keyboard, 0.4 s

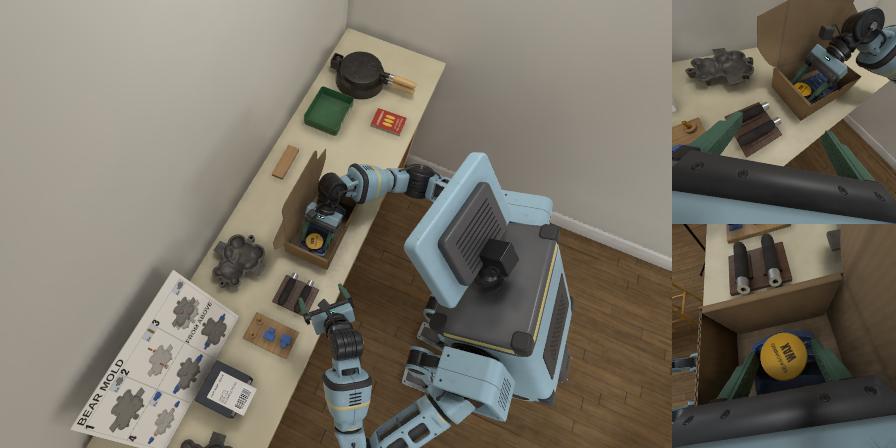R -15 1369 563, -27 78 -56, -91 -1 42, 72. L 9 1251 346, -29 58 76, 93 0 36, 110. Base. Camera 1399, 4 91 42, 100 -4 0

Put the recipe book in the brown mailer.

R> d6 r75 w10 e1 z3
